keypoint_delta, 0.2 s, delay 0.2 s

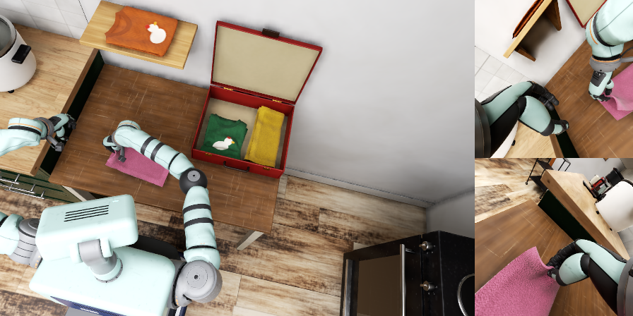R -334 1171 497, 8 100 -3, -95 9 31, 0, tips 9 39 101, 18 46 105, 4 48 105. L -445 993 481, 0 100 1, -23 1 -97, 32, tips 13 -17 104, 18 -62 105, 3 -61 105. Base. Camera 2036, 11 92 38, 99 -12 0

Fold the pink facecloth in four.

R488525503506500500498501503t507521489i498484492m500490495 L500500500499500496501500505t500500500i500500500m500500500 B500500500
